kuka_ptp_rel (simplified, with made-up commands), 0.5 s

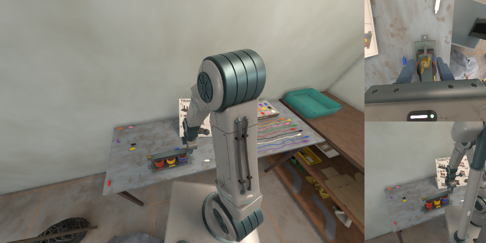R joints -32 23 -7 136 7 22 90, 369 152 153, 0 0 -100, -94 -33 0, 48. Torso joints 602. Base. Head 6 49. Camera 1 158 811, 66 7 -75, 10 -99 0

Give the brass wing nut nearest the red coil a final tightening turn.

PTP_REL {A1 12.05, A2 0.05, A3 13.44, A4 0.11, A5 -14.47, A6 -0.12, A7 -40.92}
